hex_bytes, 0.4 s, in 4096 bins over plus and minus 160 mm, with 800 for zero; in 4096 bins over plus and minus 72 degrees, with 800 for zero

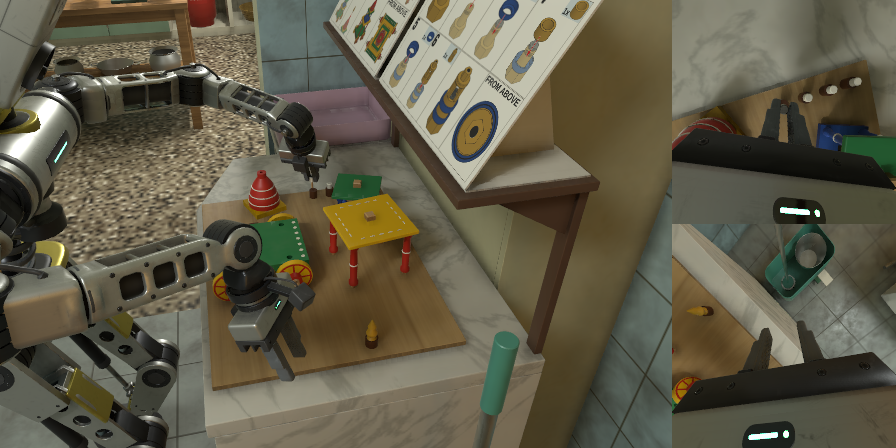R -69 629 549, 33 94 -10, -32 0 -95, 36. L -66 699 1203, 13 90 41, 96 0 -29, 12. Base. Camera 775, 0 58 82, 100 1 0

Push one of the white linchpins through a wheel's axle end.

800800800800800800ACA46E7915298B57FE67EFFA800800800
